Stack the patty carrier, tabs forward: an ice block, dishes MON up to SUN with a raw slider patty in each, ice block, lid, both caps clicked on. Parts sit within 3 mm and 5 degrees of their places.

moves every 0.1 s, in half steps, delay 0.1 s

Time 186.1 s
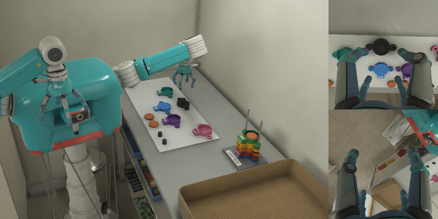C532 R420648487500600501589500545126t500427623i572500623m500572623r428500623e360629467 L529727681500600500592500460085t500549623i549500623m500451623r451500623e536643616

L443536590500500500500
L443534590
L444534588
L448532581
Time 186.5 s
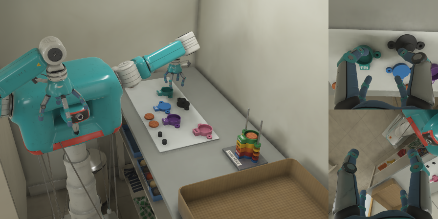C532 R420648487500600501589500545126t500427623i572500623m500572623r428500623e360629467 L518734698500600500592500460085t500549623i549500623m500451623r451500623e530647632

L457528570
L471518548500498500500
L484508525
L492502510
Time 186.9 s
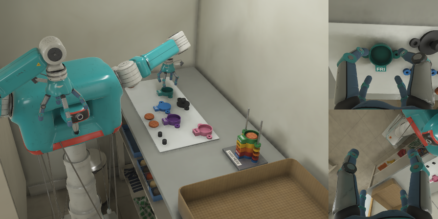C532 R420648487500600500589500545126t500427623i572500623m500572623r428500623e360629467 L510740711500600500592500460085t500549623i549500623m500451623r451500623e521652647

hold
hold
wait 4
L500500500
hold
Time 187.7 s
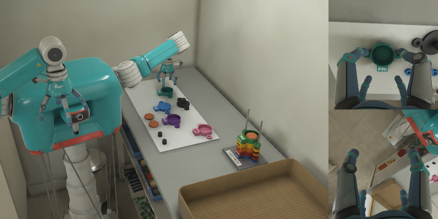C532 R420648487500600500589500545126t500427623i572500623m500572623r428500623e360629467 L509740712500600500592500460085t500549623i549500623m500451623r451500623e520653648

hold
hold
L499522502500502500500
L500546504500504500500
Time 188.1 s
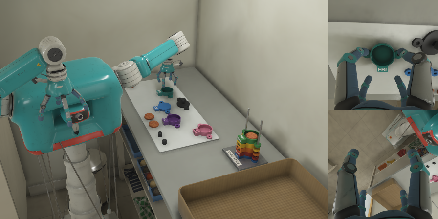C532 R420648487500600500589500545126t500427623i572500623m500572623r428500623e360629467 L509742712500600500592500460085t500549623i549500623m500451623r451500623e519653649

L500558504500504500500
L499556502
L500542500
L500524500
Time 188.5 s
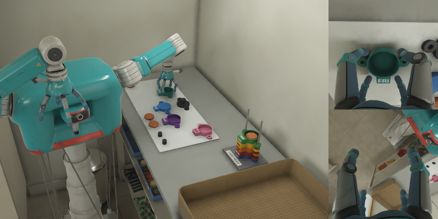C532 R420648487500600500589500545126t500427623i572500623m500572623r428500623e360629467 L509754712500600500591500458085t500549623i549500623m500451623r451500623e516658653

L500510500
hold
hold
Lt500495500i496500500m500504500r504500500
Lt500487500i488500500m500512500r512500500
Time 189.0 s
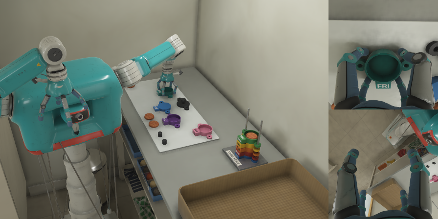C532 R420648487500600500589500545126t500427623i572500623m500572623r428500623e360629467 L509755712500600500591500458084t500548623i549500623m500451623r451500623e516659654

L499498502m500512500r512500500
Lt500499500i498500500m500503500r503500500
Lt500493499i488500498m500514498r512500498
Lt500484496i476500494m500526494r524500494
Lt500478494i469500491m500531491r530500491
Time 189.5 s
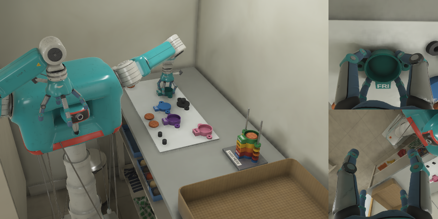C532 R420648487500600500589500545126t500427623i572500623m500572623r428500623e360629467 L509755712500600500591500458071t500542623i542500623m500457623r458500623e515659654

hold
Lt500480495i471500491m500531491
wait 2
L500472500
L502444497
